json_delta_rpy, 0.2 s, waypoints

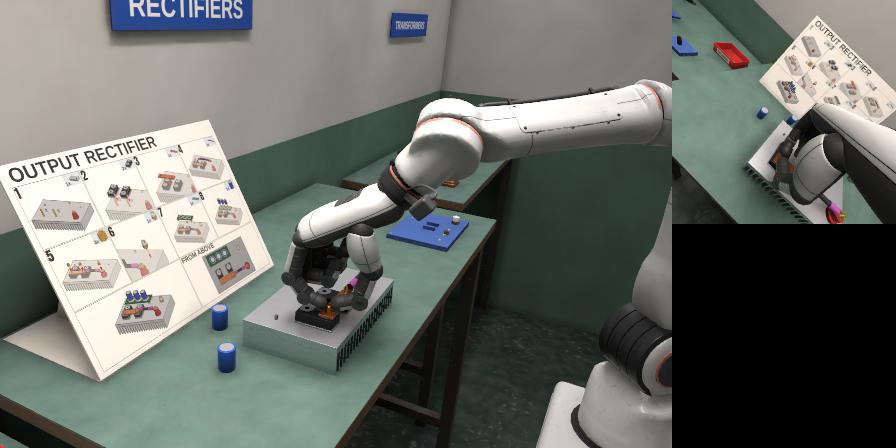R 485 321 73, 1 0 -100, 96 27 1, 0, tips 24 52 155, 26 78 158, 9 62 105, -14 57 93, -30 56 84. Base. Camera 155 950 476, 43 -83 -36, -87 -48 6

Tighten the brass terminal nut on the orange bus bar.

{"arm": {"position": {"x": -0.7, "y": -0.2, "z": -0.8}, "rotation": {"roll": 0.0, "pitch": 0.1, "yaw": 0.0}, "thumb": {"thumb_x": 4.0, "thumb_y": 26.0, "thumb_z": -15.0}, "index": {"index_x": 5.0, "index_y": -23.0, "index_z": -17.0}, "middle": {"middle_x": 0.0, "middle_y": 0.0, "middle_z": -5.0}, "ring": {"ring_x": 0.0, "ring_y": 0.0, "ring_z": -3.6}, "little": {"little_x": 0.8, "little_y": 1.0, "little_z": -3.8}}}
